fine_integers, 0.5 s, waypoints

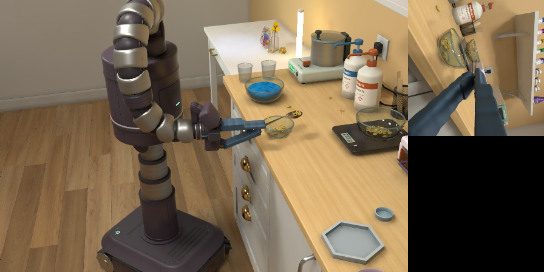R 588 -101 73, 79 61 0, 6 -8 99, 3. Camera 1255 -1300 831, -52 69 -50, 82 57 -5
58752,-10136,7289,9252,16587,17392,340

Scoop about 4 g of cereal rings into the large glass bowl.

65120,-6673,9083,9446,16246,16640,0
